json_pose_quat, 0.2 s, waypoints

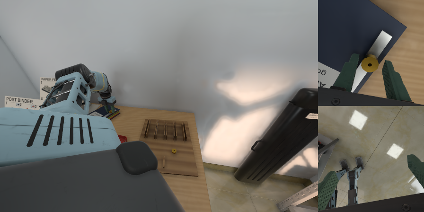R 471 -372 308, 0 0 -100, 0 -100 0, 110. L 226 835 61, 1 0 -100, 70 -71 0, 38. Base. Head 56 33. Camera 162 74 536, 47 70 -54, 83 -56 0
{"right": {"position": [0.471, -0.372, 0.308], "rotation": [0.000, 1.000, 0.000, 0.000], "gripper": 0.110}, "left": {"position": [0.226, 0.835, 0.061], "rotation": [0.001, 0.926, 0.378, 0.004], "gripper": 0.038}, "base": [0.000, 0.000, 0.000], "head": [0.977, 0.571]}

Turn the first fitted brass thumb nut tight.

{"left": {"position": [0.226, 0.835, 0.062], "gripper": 0.000}}
